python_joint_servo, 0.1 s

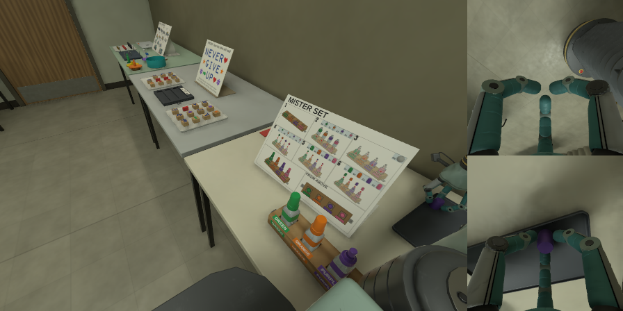R joints 98 100 -120 39 -100 89 -128, 105 -836 32, -1 0 -100, -78 -63 1, 29, tips 0 -22 146, 20 11 147, -20 11 147. L joints 94 59 -77 122 -126 129 -83, 398 286 206, 0 1 -100, -19 -98 -1, 15, tips 0 16 132, 14 -8 132, -14 -8 132. Torso joints 289. Base. Camera 96 -46 574, 66 -40 -64, -52 -86 0
right.servo_j([1.706, 1.745, -2.093, 0.686, -1.741, 1.558, -2.227])
right.gripper.move(0.029)
right.move_thumb(0.000, -0.022, 0.146)
right.move_index(0.020, 0.011, 0.147)
right.move_middle(-0.020, 0.011, 0.147)
left.servo_j([1.647, 1.037, -1.348, 2.128, -2.196, 2.255, -1.454])
left.gripper.move(0.015)
left.move_thumb(0.000, 0.016, 0.132)
left.move_index(0.014, -0.008, 0.132)
left.move_middle(-0.014, -0.008, 0.132)
torso.move(0.289)
base.move(0.000, 0.000, 0.000)

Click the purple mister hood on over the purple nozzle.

right.gripper.move(0.020)
right.move_thumb(0.000, -0.017, 0.144)
right.move_index(0.012, 0.007, 0.143)
right.move_middle(-0.013, 0.007, 0.144)
left.gripper.move(0.016)
left.move_thumb(0.000, 0.015, 0.132)
left.move_index(0.014, -0.007, 0.133)
left.move_middle(-0.014, -0.008, 0.133)
